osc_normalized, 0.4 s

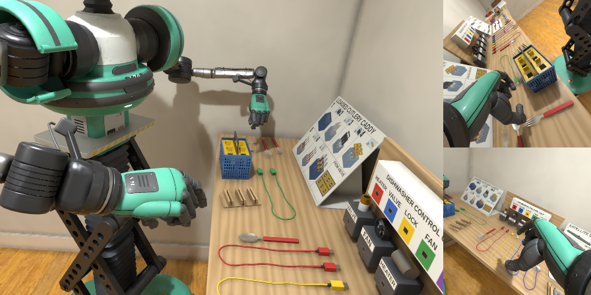R 398 -271 270, 6 48 -87, 73 57 37, 46, tips 15 5 125, 15 89 126, 6 43 74, -10 40 66, -22 39 59. L 273 496 128, -7 -5 -100, -46 89 -2, 22, tips 17 -21 107, 17 -72 107, 6 -43 74, -10 -41 66, -21 -39 59. Base. Camera 608 -614 583, -34 83 -43, 91 41 7

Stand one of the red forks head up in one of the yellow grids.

[0.000, 0.000, 0.000, 0.000, 0.000, 0.000, 0.02, 0.000, 0.000, 0.000, 0.000, 0.000, 0.000, 0.000, 0.000, 0.000, 0.000, 0.000, 0.000, 0.000, 0.000, 0.000, 0.035, 0.251, -0.377, -0.015, 0.034, 0.010, 0.60, -0.002, -0.003, -0.001, 0.004, 0.020, 0.003, 0.000, 0.000, 0.007, 0.000, 0.006, 0.002, -0.001, 0.005, 0.012, 0.000, 0.000, 0.000]
